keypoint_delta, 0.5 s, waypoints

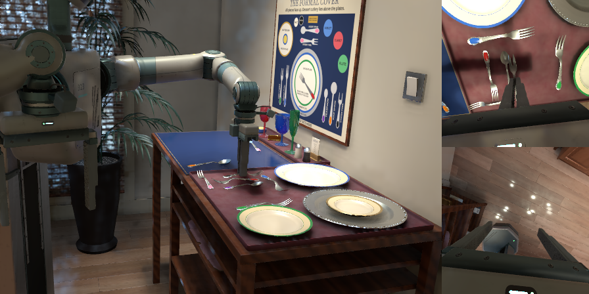R -275 311 722, 0 100 0, -83 0 -56, 128. L 89 462 1435, 1 100 -1, 32 -1 -95, 6. Base. Camera 532, 1 26 97, 100 -4 0

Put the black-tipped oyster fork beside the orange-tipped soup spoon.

R500500501500499499500499499 L402507673497500509501500498 B500500500
